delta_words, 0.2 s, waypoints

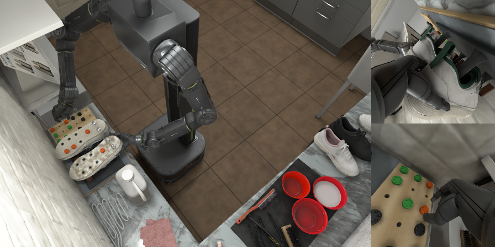R -650 1217 706, 0 100 0, -92 0 -40, 18, tips 13 18 104, 13 61 106, 6 37 62, -8 34 56, -18 33 50. L -347 1145 512, -76 -6 -65, 65 -1 -76, 68, tips 13 7 104, 17 -71 106, 4 -76 106, -10 -78 103, -23 -79 90. Base. Camera 1271, 0 87 49, 100 0 0

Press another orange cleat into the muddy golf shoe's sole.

R down 18 open 1t500500499i500501500m500500500l500500500 L near 1 close 15t495469502i500518498m501515498r500504500l500500500 B500500500
